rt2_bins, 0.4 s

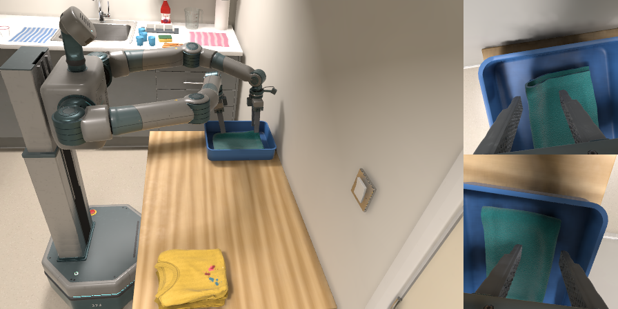R 640 185 867, 23 -5 -97, 1 100 -5, 60. L 808 185 868, 7 -10 -99, -1 -99 10, 60. Base. Camera 425 -1243 1798, 15 78 -61, 99 -13 8

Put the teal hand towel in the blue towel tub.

0 126 122 153 132 127 128 135 126 122 154 134 128 128 135 128 128 128
